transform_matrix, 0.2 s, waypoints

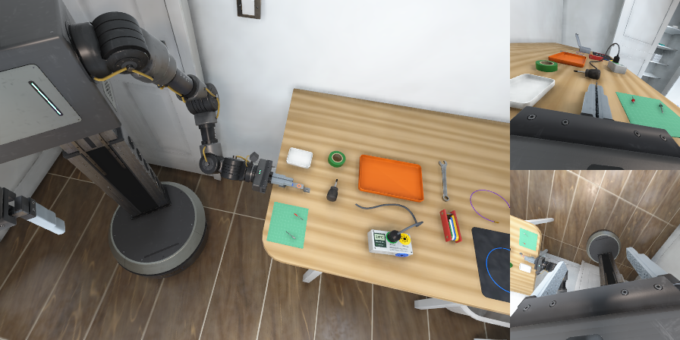R 455 36 491, 0 0 -100, 0 -100 0, 110. L 342 601 35, 62 79 0, 79 -62 -1, 2. Camera 692 318 893, -45 19 -87, 40 92 0
right matrix: 1.000 -0.001 0.001 0.455 -0.001 -1.000 -0.001 0.036 0.001 0.001 -1.000 0.491; gripper: 0.110
left matrix: 0.005 0.788 0.616 0.342 -0.003 -0.616 0.788 0.601 1.000 -0.006 -0.001 0.035; gripper: 0.002

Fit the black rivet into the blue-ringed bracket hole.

right matrix: 1.000 -0.001 0.000 0.456 -0.001 -1.000 -0.001 0.036 0.000 0.001 -1.000 0.490
left matrix: 0.004 0.787 0.617 0.343 -0.004 -0.617 0.787 0.601 1.000 -0.006 0.001 0.033; gripper: 0.017
